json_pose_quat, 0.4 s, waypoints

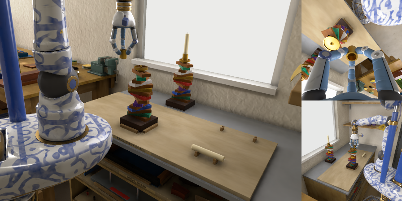R 333 154 340, 0 0 -100, -64 77 0, 23, tips 0 -19 146, 17 9 146, -17 10 146. Base. Camera -49 -721 499, 48 80 -36, 87 -49 5
{"arm": {"position": [0.333, 0.154, 0.340], "rotation": [0.001, -0.341, 0.940, -0.001], "gripper": 0.023, "thumb": [0.000, -0.019, 0.146], "index": [0.017, 0.009, 0.146], "middle": [-0.017, 0.010, 0.146]}, "base": [0.000, 0.000, 0.000]}

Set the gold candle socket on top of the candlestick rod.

{"arm": {"position": [0.398, 0.129, 0.355], "rotation": [0.004, -0.427, 0.904, -0.008], "gripper": 0.008, "thumb": [0.000, -0.005, 0.140], "index": [0.000, 0.000, 0.137], "middle": [-0.001, 0.000, 0.137]}}
